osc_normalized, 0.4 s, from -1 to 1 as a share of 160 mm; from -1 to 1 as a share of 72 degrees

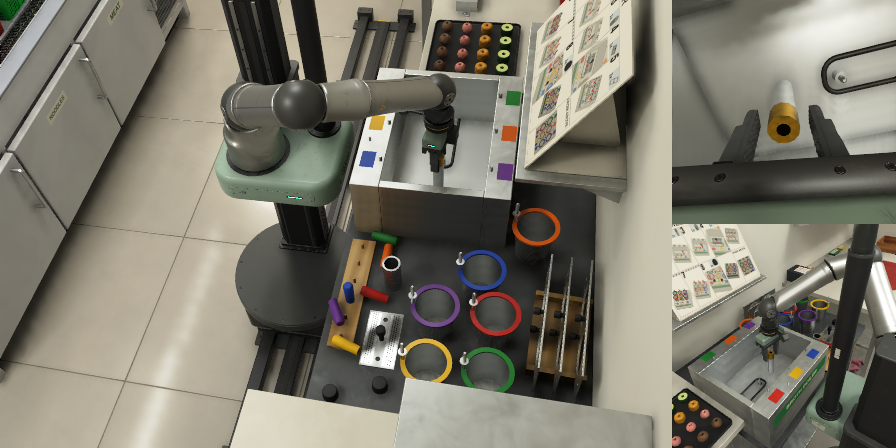R 22 458 145, 0 0 -100, -99 16 0, 48. Base. Camera 1207 606 1501, -56 -21 -80, -21 97 -11

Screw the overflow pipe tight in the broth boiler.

[0.002, -0.002, -0.001, 0.000, 0.000, 0.000, 1.00, 0.000, 0.000, 0.000]
